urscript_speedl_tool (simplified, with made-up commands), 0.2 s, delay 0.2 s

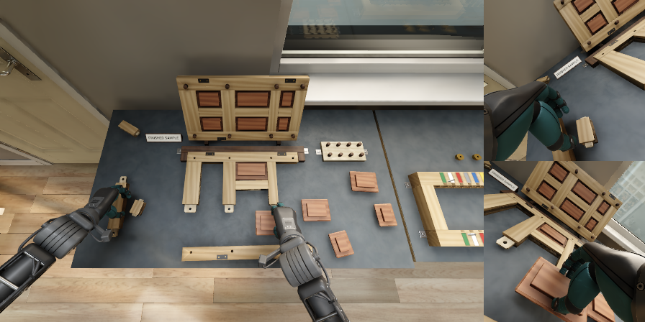R 114 707 61, 0 100 3, 0 -3 100, 43, tips 15 15 124, 24 73 125, 6 73 125, -10 43 56. L -397 699 115, 0 100 1, -1 1 -100, 43, tips 15 -18 125, 24 -75 125, 6 -75 125, -10 -40 66. Base. Head 0 69. Camera 785, 0 93 36, 100 0 0

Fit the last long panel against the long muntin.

right: speedl(in_tool([0.107, -0.017, 0.109, 0.00, 0.00, 0.00]), a=5)
right: rq_move(179)
right: set_thumb([0.000, 0.000, 0.000])
right: set_index([0.000, 0.000, 0.000])
right: set_middle([0.000, 0.000, 0.000])
right: set_ring([0.000, 0.000, 0.000])
left: speedl(in_tool([0.000, 0.000, 0.000, 0.00, 0.00, 0.00]), a=5)
left: rq_move(142)
left: set_thumb([0.000, 0.000, 0.000])
left: set_index([0.000, 0.000, 0.000])
left: set_middle([0.000, 0.000, 0.000])
left: set_ring([0.000, 0.000, 0.000])
set_base([0.000, 0.000, 0.00])
set_head([0.00, 0.00])
